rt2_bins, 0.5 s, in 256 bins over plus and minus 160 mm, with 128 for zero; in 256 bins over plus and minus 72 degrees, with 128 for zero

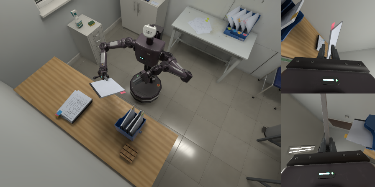R 612 -167 1108, 45 73 51, 47 29 -83, 9. L 570 104 1225, 78 -57 -26, -6 -49 87, 19. Base. Camera 1116 398 2256, -41 -18 -89, -46 89 3

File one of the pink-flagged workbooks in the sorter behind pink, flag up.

0 108 162 128 140 156 158 255 124 129 129 126 128 127 211 128 128 128
